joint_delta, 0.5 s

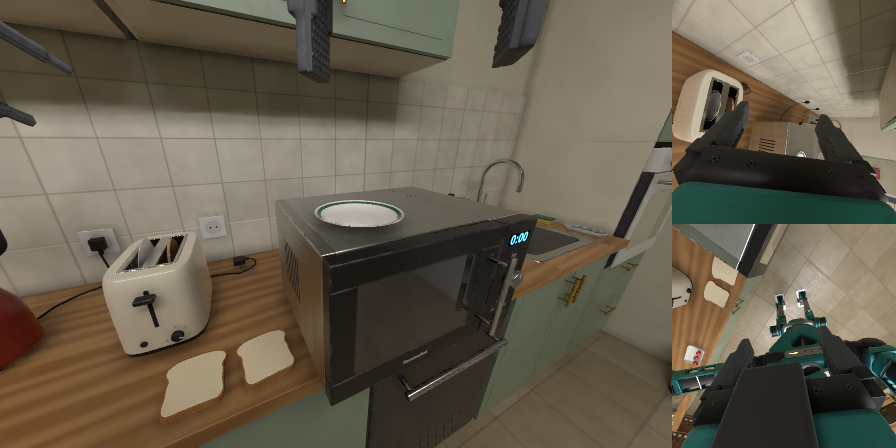R joints 164 -5 -115 59 -13 110 -120, 279 50 489, 0 0 -100, 0 -100 0, 94. L joints 136 79 -58 64 -101 104 43, 350 622 516, 87 1 -50, 43 -50 75, 94. Torso joints 223. Camera 128 32 438, 88 32 -34, 34 -94 0

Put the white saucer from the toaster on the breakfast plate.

R500499500497500502499500 L528551328527547498412500
